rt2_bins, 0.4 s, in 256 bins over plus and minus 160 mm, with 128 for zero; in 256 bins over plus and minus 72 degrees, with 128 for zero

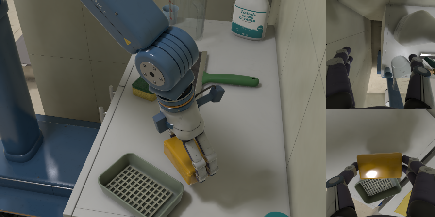R 601 -470 82, 17 14 -98, 63 -78 0, 93, tips 0 -57 145, 12 53 147, -12 53 147. L 659 225 180, -1 0 -100, 0 -100 0, 126, tips 0 75 145, 12 -74 147, -12 -74 147. Camera 637 -953 615, -13 74 -66, 98 18 0

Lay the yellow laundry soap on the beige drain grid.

0 83 102 125 129 127 155 97 128 128 128 128 128 128 128 128 128 128 128 128 128 128 128 0 128 128 128 128 128 128 128 128 128
